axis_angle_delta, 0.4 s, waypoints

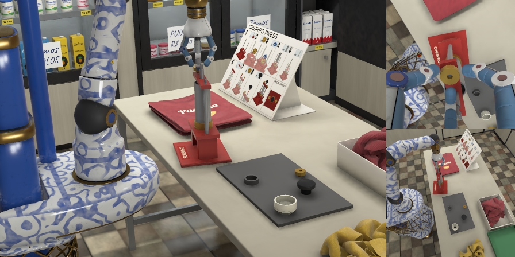R 448 219 286, 0 0 -100, 60 -80 0, 38, tips 0 -27 146, 23 14 146, -23 14 146. Camera -276 -1585 851, 33 87 -37, 93 -37 -4

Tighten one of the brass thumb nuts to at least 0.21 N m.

position: 0.0 0.0 0.0; rotation: 0.00 0.00 1.00 49.6; gripper: 3.8; thumb: 0.0 0.0 0.0; index: -0.1 -0.1 0.0; middle: 0.0 0.0 0.0
